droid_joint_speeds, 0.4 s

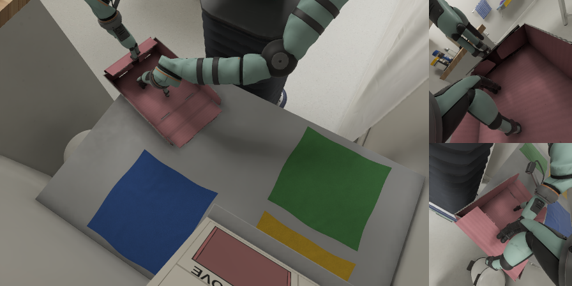R joints 17 54 -22 117 98 -109 1, 348 -290 893, -11 -40 -91, 24 88 -41, 41, tips 13 13 104, 18 66 105, 4 66 105. L joints 53 1 -63 62 77 -57 -13, 401 -165 814, 1 -1 -100, -7 100 -1, 76, tips 14 3 104, 18 -86 105, 3 -85 105. Torso joints 314. Base. Camera 718 282 1598, -30 -21 -93, -51 86 -3

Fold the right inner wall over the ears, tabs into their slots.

[-0.13, -0.06, 0.12, -0.05, -0.04, 0.16, -0.24, 0.50, 0.000, 0.000, 0.000, 0.000, 0.000, 0.000, 0.000, 0.000, 0.000, 0.00, 0.00, 0.00, 0.00, 0.00, 0.00, 0.00, 0.11, 0.000, 0.000, 0.000, 0.000, 0.000, 0.000, 0.000, 0.000, 0.000, 0.000, 0.000, 0.000, 0.000]
